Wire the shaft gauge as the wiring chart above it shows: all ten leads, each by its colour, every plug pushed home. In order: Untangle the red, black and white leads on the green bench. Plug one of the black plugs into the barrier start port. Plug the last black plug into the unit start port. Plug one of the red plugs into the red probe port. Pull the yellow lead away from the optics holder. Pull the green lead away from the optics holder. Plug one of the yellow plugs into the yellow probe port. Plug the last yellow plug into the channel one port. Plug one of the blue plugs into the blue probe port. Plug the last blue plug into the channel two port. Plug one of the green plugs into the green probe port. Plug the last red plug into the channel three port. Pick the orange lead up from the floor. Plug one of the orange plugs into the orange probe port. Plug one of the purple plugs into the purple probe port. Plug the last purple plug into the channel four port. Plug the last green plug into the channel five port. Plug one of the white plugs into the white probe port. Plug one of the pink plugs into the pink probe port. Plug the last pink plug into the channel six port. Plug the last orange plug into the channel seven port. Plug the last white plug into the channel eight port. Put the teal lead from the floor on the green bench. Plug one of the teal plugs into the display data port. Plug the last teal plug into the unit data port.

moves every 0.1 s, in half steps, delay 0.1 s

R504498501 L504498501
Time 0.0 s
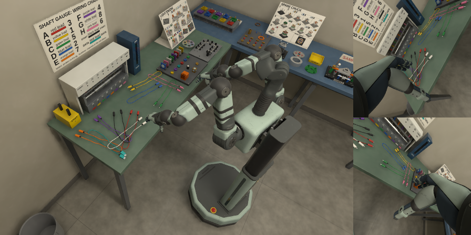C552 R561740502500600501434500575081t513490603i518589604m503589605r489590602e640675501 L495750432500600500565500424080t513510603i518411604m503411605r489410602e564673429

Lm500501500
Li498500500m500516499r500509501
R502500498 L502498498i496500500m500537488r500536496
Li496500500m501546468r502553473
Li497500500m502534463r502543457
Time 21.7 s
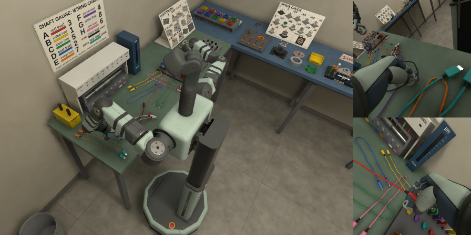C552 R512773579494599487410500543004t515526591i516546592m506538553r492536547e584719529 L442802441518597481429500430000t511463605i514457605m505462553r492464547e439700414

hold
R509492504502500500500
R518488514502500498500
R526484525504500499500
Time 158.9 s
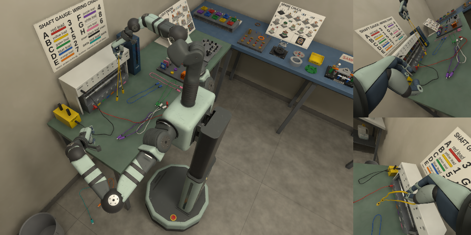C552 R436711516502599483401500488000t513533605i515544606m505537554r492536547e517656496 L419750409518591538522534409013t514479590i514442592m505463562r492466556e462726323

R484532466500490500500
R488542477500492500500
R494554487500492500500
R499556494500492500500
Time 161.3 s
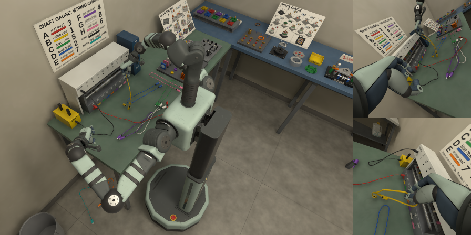C552 R446754525504599483403500475000t513533605i515544606m505537554r492536547e505670505 L419750409518591538522534409013t514479590i514442592m505463562r492466556e462727323

R551560553
R549560550
R550560548
R548558546
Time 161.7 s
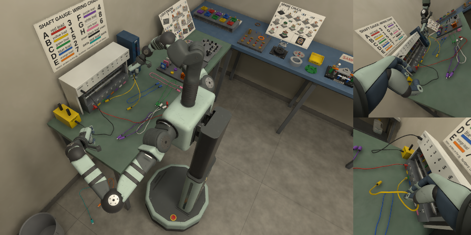C552 R455767536504599483403500475000t513533605i515544606m505537554r492536547e506677515 L419750409518591538522534409013t514479590i514442592m505463562r492466556e462727323

R546558544
R546558544
R547558542
R545558541
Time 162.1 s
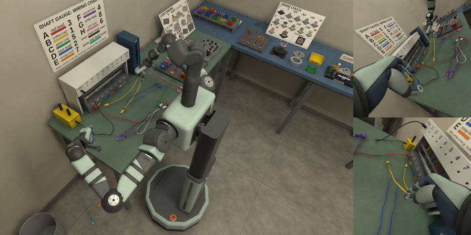C552 R463777544504598483403500475000t513533605i515544606m505537554r492536547e507684522 L419750409518591538522534409013t514479590i514442592m505463562r492466556e462727323

R545560539
R545558539
R545558539
R542556537
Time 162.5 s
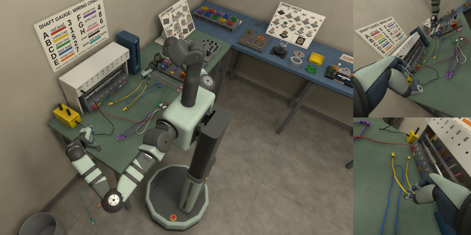C552 R473791554504598483403500475000t513533605i515544606m505537554r492536547e512697533 L419750409518591538522534409013t514479590i514442592m505463562r492466556e462727323

R537554532
R531550527
R524542521
R518534514
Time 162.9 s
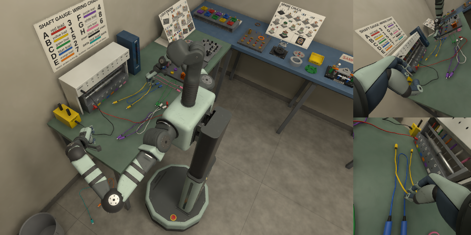C552 R479801559504598483403500475000t513533605i515544606m505537554r492536547e516706538 L419750409518591538522534409013t514479590i514442592m505463562r492466556e462727323

R511524506
R507518503
hold
hold
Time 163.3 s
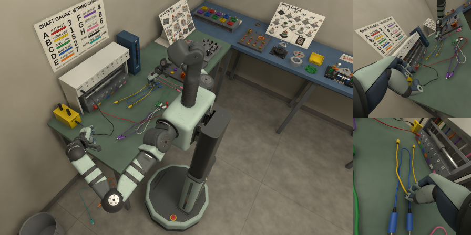C552 R480806561504598483403500475000t513533605i515544606m505537554r492536547e518712540 L419750409518591538522534409013t514479590i514442592m505463562r492466556e462727323

hold
hold
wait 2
R500500498500498500500
hold
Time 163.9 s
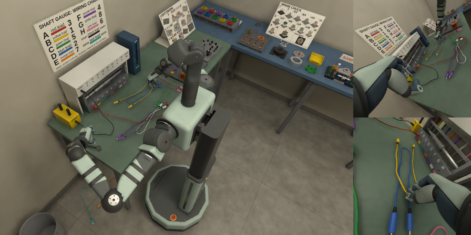C552 R480806561504599483403500475000t513533605i515544606m505537554r492536547e518712540 L419750409518591538522534409013t514479590i514442592m505463562r492466556e462727323

hold
hold
Ri501489496
Rt500506498i500494498m500500501r500499502
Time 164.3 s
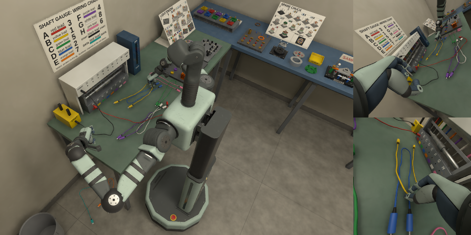C552 R480806561504599483403500475000t513533605i515544606m505537554r492536547e518712540 L419750409518591538522534409013t514479590i514442592m505463562r492466556e462727323

Rt500496499i499504499m500500505r500499504
Rt500489500i499512500m500499508r500499504
Rt500487500i499514500r500499505
Rt500491500i499511500m500500502r500499504
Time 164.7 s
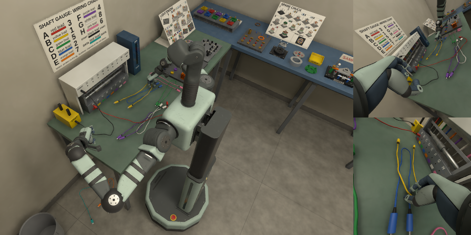C552 R480806561504599483403500475007t513525605i514553606m505536561r492534552e518712540 L419750409518591538522534409013t514479590i514442592m505463562r492466556e462727323

Ri499504500m500500501r500499503
Rr500500502
Rm500500501
hold
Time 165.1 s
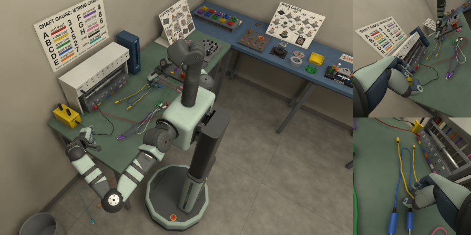C552 R480806561504599483403500475013t513521605i513557606m505536562r492534556e518712540 L419750409518591538522534409013t514479590i514442592m505463562r492466556e462727323

hold
R502488498t500504500i500496500
R502476498500502500500t500505499i500495499
R504466501500504500500t500501500i500498500
R506466501500508500500t500501500i500498500
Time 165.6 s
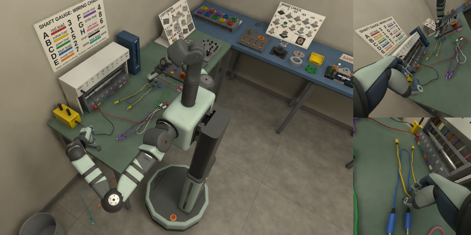C552 R480803561504598483403500476008t513524604i513554605m505536562r492534556e518708540 L419750409518591538522534409013t514479590i514442592m505463562r492466556e462727323

R509472504502518500500t500506498i501493498m500500499r500500499
R515480507502526500500t499500500i500499500m500501500r499500500
R519488508502534500500t500499500r499500500
R519494508502536500500t500498501m500500501r500500501
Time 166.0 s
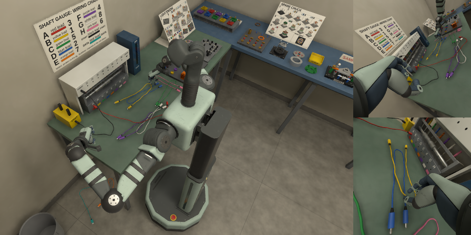C552 R482798562502599484401500490005t513526604i513551605m505537562r491534555e518702539 L419750409518591538522534409013t514479590i514442592m505463562r492466556e462727323

R521496508502538500500r501500500e494478491
R526494511502538500500i500501500e496478491
R541490520500540498500e509476498
R557486530500540498500e524474505
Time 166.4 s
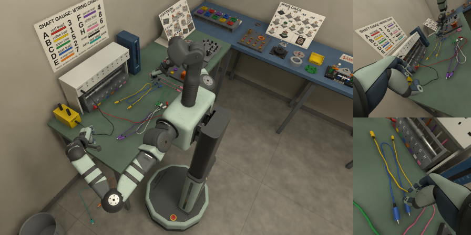C552 R488797565497599485402500521007t513525604i513553605m505537563r492534555e518696537 L419750409518591538522534409013t514479590i514442592m505463562r492466556e462726323

R576482539502538500500
R587480546502538500500
R592478549502538500500
R590480548502538498500
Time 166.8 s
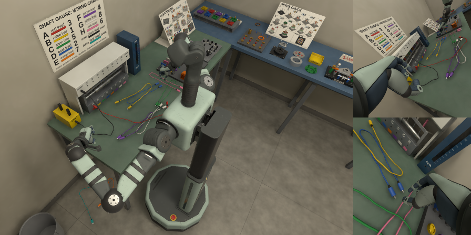C552 R504793574493599487412500547007t513525604i513554605m505537563r492534555e527690540 L420750409518591538522534409013t514479590i514442592m505463562r492466556e462726323

R580492540500532498500
R561506530500526500500
R537520517500516500500
R517524505
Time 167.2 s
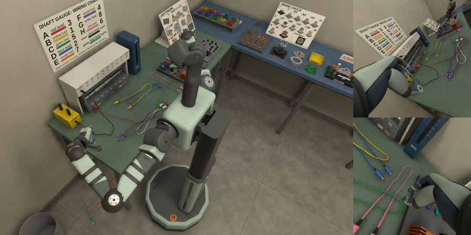C552 R516793581491599489422500562007t513525604i513554605m505537563r492534555e533690542 L420750409518591538522534409013t514479590i514442592m505463562r492466556e462726323

R506518499500502500500
R502506500502502500500
hold
hold
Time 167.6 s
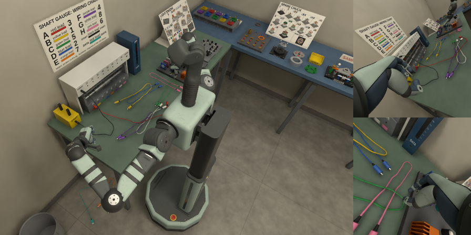C552 R517797582491599490423500564007t513525604i513554605m505537563r492534555e534692543 L419750409518591538522534409013t514479590i514442592m505463562r492466556e462726323

R496510497502500498500t500501500i500499500
R492524500503500496500t500504499i500496499m500500499
R489532502503498496500t500501500i500499500
R489534502
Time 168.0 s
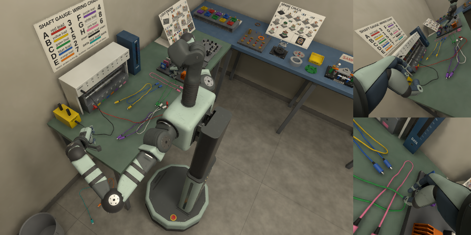C552 R516801582493599491423500564004t513527604i513551605m505537562r492534555e533695544 L420750409518591538522534409013t514479590i514442592m505463562r492466556e462726323

R496530499502500498500
R500526498m500500501
R502520498
R502516498
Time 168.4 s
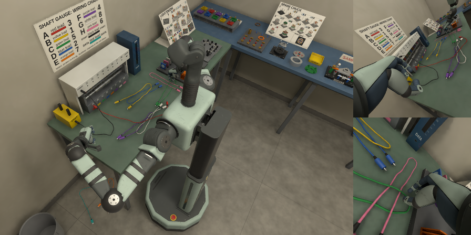C552 R515806582494599492423500564005t513526604i513552605m505536562r492534555e532699544 L420750409518591538522534409013t514479590i514442592m505463562r492466556e462726323

hold
R502502500
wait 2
R502504498t500501500i500499500
Rt500505500i500496500
hold
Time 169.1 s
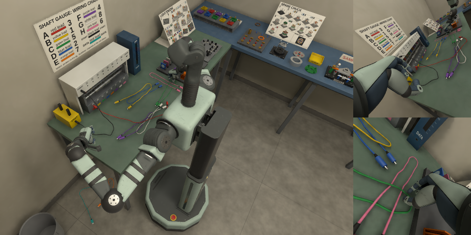C552 R515807582493599492423500564005t513526604i513552605m505537563r492534555e532701545 L420750409518591538522534409013t514479590i514442592m505463562r492466556e462726323

Rt500505500i500495500
Rt500505500i501494500
Rt500504500i501494500
Rt500505500i501493499
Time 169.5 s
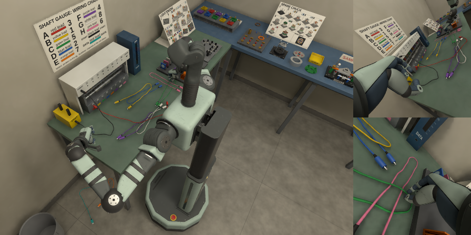C552 R514807582493599493423499564000t513533605i513548607m505537563r492534555e532701545 L419750409518591538522534409013t514479590i514442592m505463562r492466556e462726323

Rt500505500i502491498
R505504497t500506499i502491497
R502502498i501494498
R502496498t500509497i501486496m500500499r500500499
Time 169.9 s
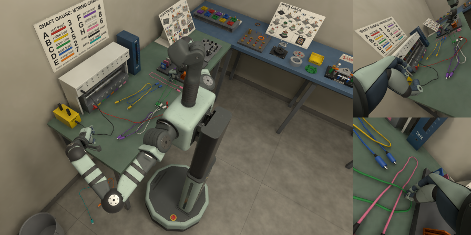C552 R515807582493599492423500564000t513535605i514548607m505537563r492534555e532701545 L420750409518591538522534409013t514479590i514442592m505463562r492466556e462726323

R502488498t501515494i503480492m500500497r500500497
R502474498t502518492i505476490
R502460498m500500497r500500498
R500442498500498502500m500500497r500500498
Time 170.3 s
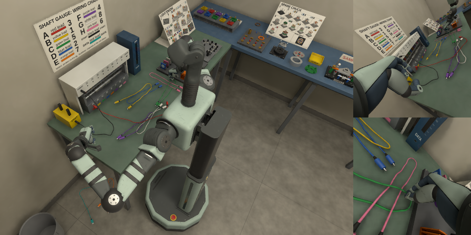C552 R515803582493599492423500564000t513535605i513546606m505537560r492534553e532697544 L419750409518591538522534409013t514479590i514442592m505463562r492466556e462726323

R500430498498498502500t501514495i503482494r500500498
R502422498t500509497i502487496m500500497r500500498
R502420498498500502500r500500498
R502418498t500510497m500500497r500500498
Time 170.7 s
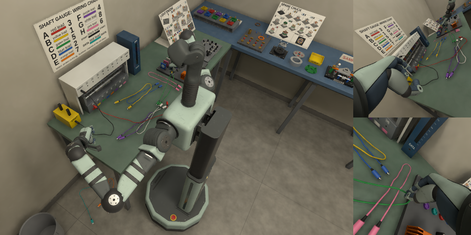C552 R515790582493599491422500563000t513535605i513547606m505537556r492534550e532688541 L420750409518591538522534409013t514479590i514442592m505463562r492466556e462726323

R502418498498498502500
R500416498m500501498r500501499
R500416498498498502500
R500412498
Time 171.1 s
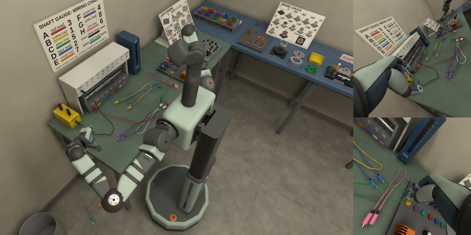C552 R515772581492599490422500562000t513535605i513547606m505537554r492535549e533676534 L420750409518591538522534409013t514479590i514442592m505463562r492466556e462726323

R498408498500496502500r499501499
R498406498500496500500e500456457
R498406500500496500500
R498406500500496500500
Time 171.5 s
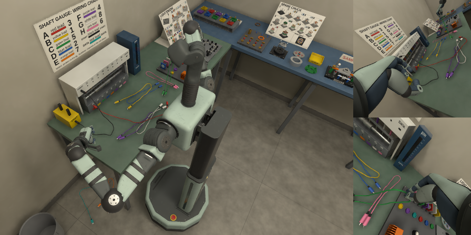C552 R514751581492599489420500560000t513535605i513547606m505538554r491536548e535663523 L420750409518591538522534409013t514479590i514442592m505463562r492466556e462726323

R498404500500496500500
R498406498500496500500
R500406498500496500500
R500406500
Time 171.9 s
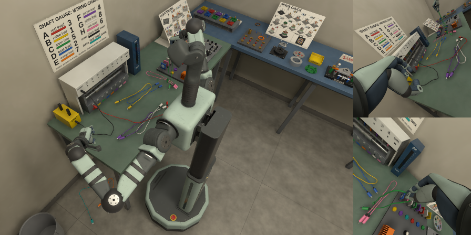C552 R514734581492599489419500558000t513535605i513547606m505538554r491536548e537657517 L419750409518591538522534409013t514479590i514442592m505463562r492466556e462726323

R498406500500496500500
R498408500498496500500
R498410498498496502500
R500426498500498502500
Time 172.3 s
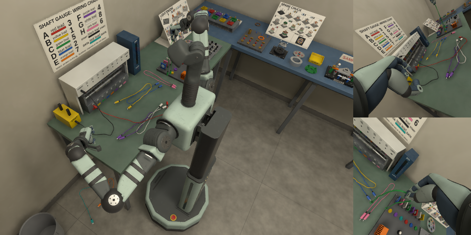C552 R513712580492599488417500556000t513535605i513547606m505538554r491536548e545652511 L419750409518591538522534409013t514479590i514442592m505463562r492466556e462726323

R502446500
R502472500500498500500
R502488500
hold
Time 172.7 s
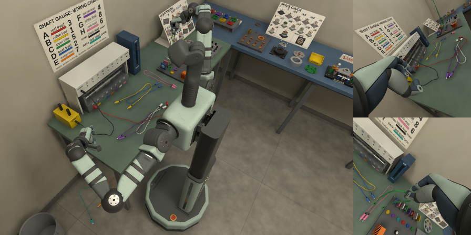C552 R513705580492599489417500555000t513535605i513547606m505538554r491536548e548651510 L420750409518591538522534409013t514479590i514442592m505463562r492466556e462726323

hold
R502500498
hold
hold
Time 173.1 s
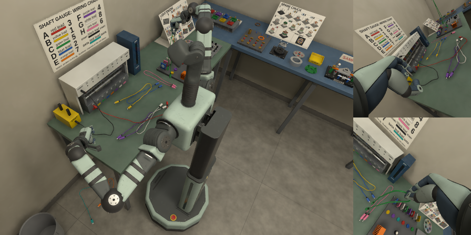C552 R513705580492599488417500555000t513535605i513547606m505538554r491536548e548651510 L419750409518591538522534409013t514479590i514442592m505463562r492466556e462726323

hold
hold
hold
hold
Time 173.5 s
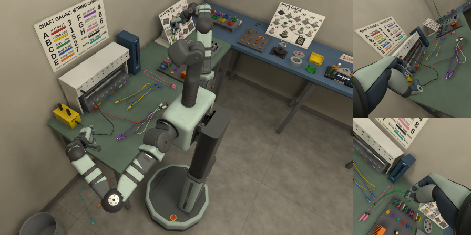C552 R513705580492599489417500555000t513535605i513547606m505538554r491536548e548651510 L419750409518591538522534409013t514479590i514442592m505463562r492466556e462726323

hold
hold
hold
hold
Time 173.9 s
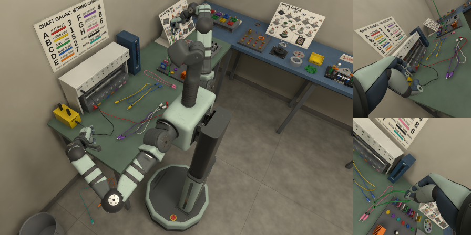C552 R513705580492599489417500555000t513535605i513547606m505538554r491536548e548651510 L420750409518591538522534409013t514479590i514442592m505463562r492466556e462726323

hold
hold
hold
hold
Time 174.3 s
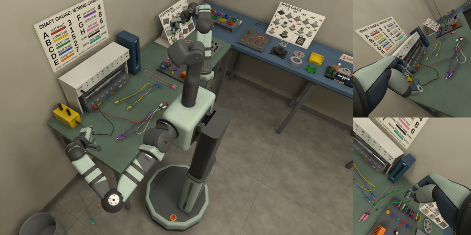C552 R513705580492599489417500555000t513535605i513547606m505538554r491536548e548651510 L419750409518591538522534409013t514479590i514442592m505463562r492466556e462726323

hold
hold
hold
hold
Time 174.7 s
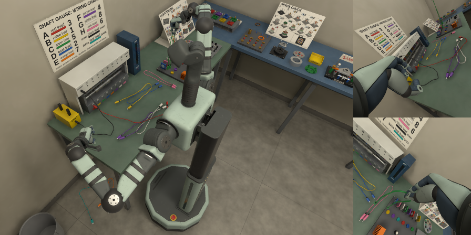C552 R513705580492599489417500555000t513535605i513547606m505538554r491536548e548651510 L419750409518591538522534409013t514479590i514442592m505463562r492466556e462726323

hold
hold
hold
hold
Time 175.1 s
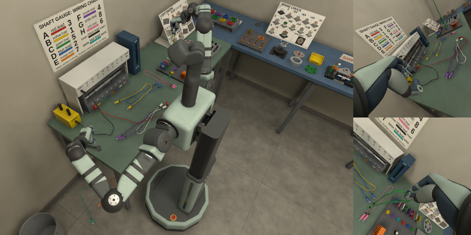C552 R513705580492599489417500555000t513535605i513547606m505538554r491536548e548651510 L419750409518591538522534409013t514479590i514442592m505463562r492466556e462726323

hold
hold
hold
hold
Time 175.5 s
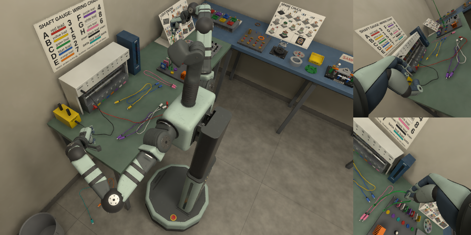C552 R513705580492599489417500555000t513535605i513547606m505538554r491536548e548651510 L419750409518591538522534409013t514479590i514442592m505463562r492466556e462726323

hold
hold
hold
hold
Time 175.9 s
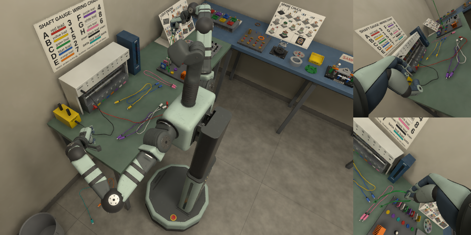C552 R513705580492599489417500555000t513535605i513547606m505538554r491536548e548651510 L419750409518591538522534409013t514479590i514442592m505463562r492466556e462726323

hold
hold
hold
hold
